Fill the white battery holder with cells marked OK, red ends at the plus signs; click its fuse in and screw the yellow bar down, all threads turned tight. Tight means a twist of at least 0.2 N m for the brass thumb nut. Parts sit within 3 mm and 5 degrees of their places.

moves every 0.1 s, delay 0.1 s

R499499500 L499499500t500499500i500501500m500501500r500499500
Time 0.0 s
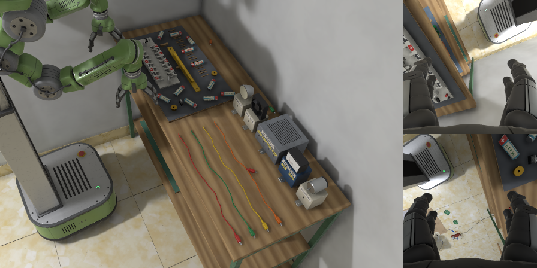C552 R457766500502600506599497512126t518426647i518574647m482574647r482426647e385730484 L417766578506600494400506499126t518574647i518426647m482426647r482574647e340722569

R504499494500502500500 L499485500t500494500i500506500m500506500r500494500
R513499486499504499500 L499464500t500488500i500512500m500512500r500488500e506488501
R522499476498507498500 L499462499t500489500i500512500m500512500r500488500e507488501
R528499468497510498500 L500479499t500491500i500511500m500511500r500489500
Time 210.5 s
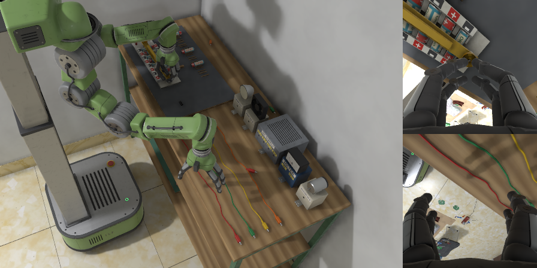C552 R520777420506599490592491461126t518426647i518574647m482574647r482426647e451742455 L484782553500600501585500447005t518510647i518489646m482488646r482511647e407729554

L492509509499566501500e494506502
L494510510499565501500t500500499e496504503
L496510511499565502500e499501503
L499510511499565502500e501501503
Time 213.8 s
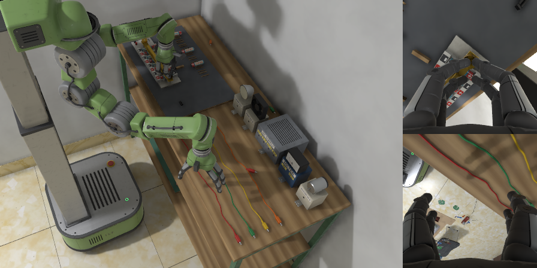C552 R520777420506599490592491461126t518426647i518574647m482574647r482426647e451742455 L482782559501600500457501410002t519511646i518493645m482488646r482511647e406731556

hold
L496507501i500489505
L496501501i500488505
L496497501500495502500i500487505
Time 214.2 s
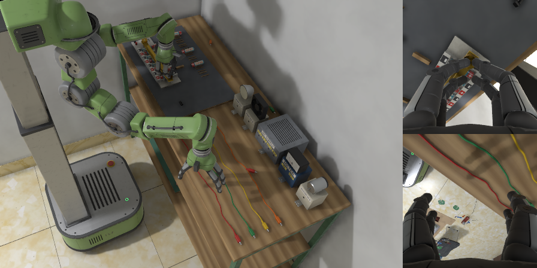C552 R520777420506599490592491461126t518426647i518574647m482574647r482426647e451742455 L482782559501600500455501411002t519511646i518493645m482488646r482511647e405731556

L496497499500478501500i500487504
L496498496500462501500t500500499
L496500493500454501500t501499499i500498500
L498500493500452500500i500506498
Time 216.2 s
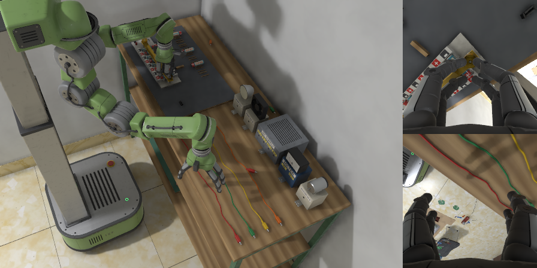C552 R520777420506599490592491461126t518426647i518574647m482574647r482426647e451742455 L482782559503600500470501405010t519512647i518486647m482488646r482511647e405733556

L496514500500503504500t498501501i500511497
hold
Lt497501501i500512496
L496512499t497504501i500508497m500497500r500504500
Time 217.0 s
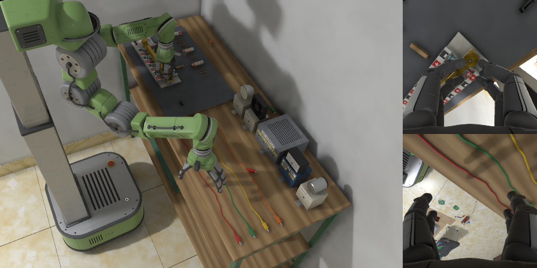C552 R521777420506599490592491461126t518426647i518574647m482574647r482426647e451742455 L482781559500600500467500406024t517525647i518485646m482479647r482521647e405732556

Re500499500 L495473502499486492500t502501499i500489501e488502500
L493469503498474486500t502496500
L491472503499467482500t501496500
L491476503501464480500
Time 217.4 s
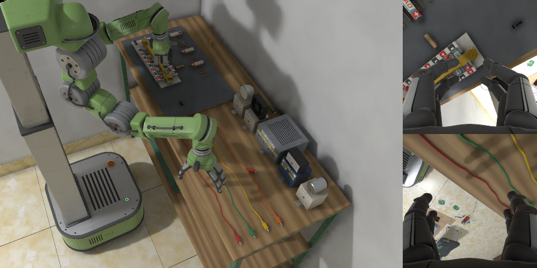C552 R520777420506599490592491461126t518426647i518574647m482574647r482426647e451742455 L480770559513599500491501400041t518530647i518473646m482472647r482528647e400732556

L491480502503464480500
L491481500505465481500
L491482499507466483500
L492484498508469485500
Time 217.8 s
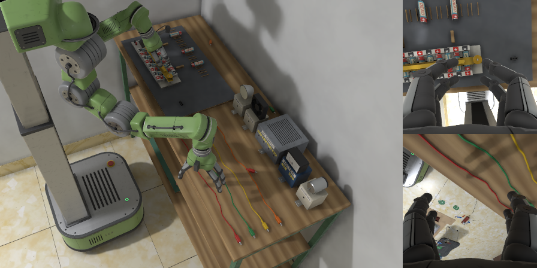C552 R520777420506599490592491461126t518426647i518574647m482574647r482426647e451741455 L477762561537591517541501409040t518528647i518472646m482472647r482528647e387740554

L493487498508475488500
L495490499507482492500
L497494500504490496500
hold
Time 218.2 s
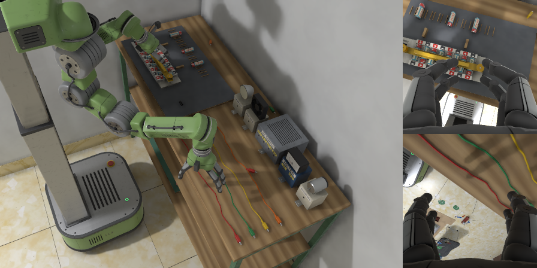C552 R520777420506599490592491461126t518426647i518574647m482574647r482426647e451741455 L475756561541582539568500427040t518528647i518472646m482472647r482528647e384742553

hold
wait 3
L498501500
hold
hold
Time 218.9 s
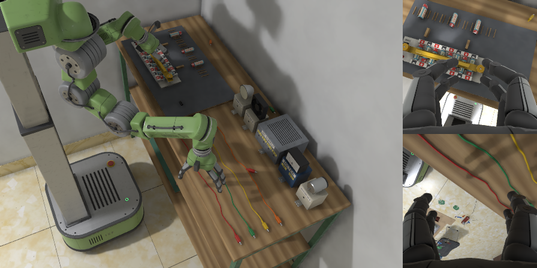C552 R520777420506599490592491461126t518426647i518574647m482574647r482426647e451741455 L475757561541582539569500427040t518528647i518472646m482472647r482528647e384741553

hold
hold
hold
hold
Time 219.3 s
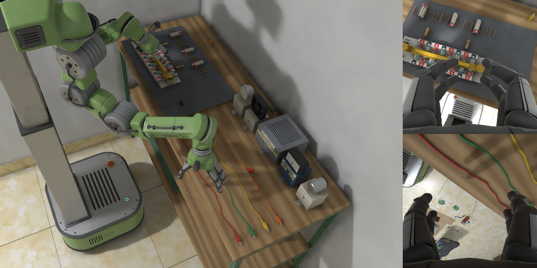C552 R520777420506599490592491461126t518426647i518574647m482574647r482426647e451741455 L475757560541582539569500427040t518528647i518472646m482472647r482528647e384741553

hold
hold
hold
hold
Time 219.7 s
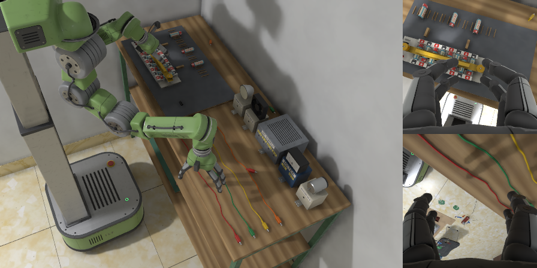C552 R520777420506599490592491461126t518426647i518574647m482574647r482426647e451741455 L475757560541582539569500427040t518528647i518472646m482472647r482528647e384741553

done
